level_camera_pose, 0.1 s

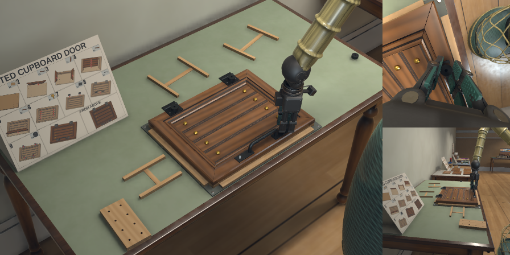R 321 1294 1325, -1 100 0, 4 0 -100, 24. Base. Camera 1361, 1 70 71, 100 -1 0
R580824581499600500504500400024 B500500500

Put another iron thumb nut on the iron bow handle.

R580824581500600500457500410013
